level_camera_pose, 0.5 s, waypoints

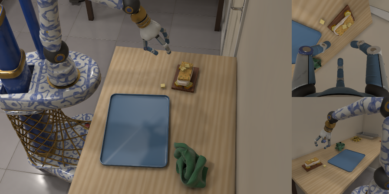R 43 1047 1141, 50 86 -5, 86 -50 9, 60, tips 0 -37 147, 33 19 147, -33 19 147. Base. Camera 1274, -2 77 64, 100 3 0
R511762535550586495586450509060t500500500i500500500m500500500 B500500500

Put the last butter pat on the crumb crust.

R511774531550587495581456539032t500514498i486492497m515491496
